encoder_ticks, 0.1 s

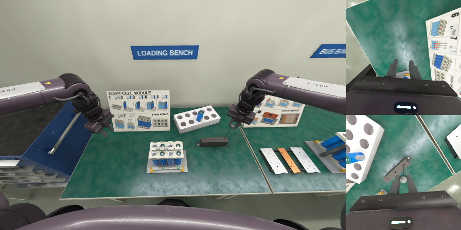R joints 108 48 -122 88 -71 12 -18, 529 -307 218, 1 0 -100, -54 -84 -1, 19. L joints 121 65 -132 106 -73 8 22, 447 357 226, 0 0 -100, 96 -27 0, 31. Torso joints 878. Base. Camera 135 4 736, 66 3 -75, 5 -100 0
3275,2595,664,3053,1235,2185,1839,19,3423,2784,544,3252,1217,2144,2296,31,878,0,0,2048

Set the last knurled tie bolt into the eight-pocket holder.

3327,2589,673,3063,1183,2220,1752,0,3422,2783,544,3251,1218,2144,2296,31,878,0,0,2048
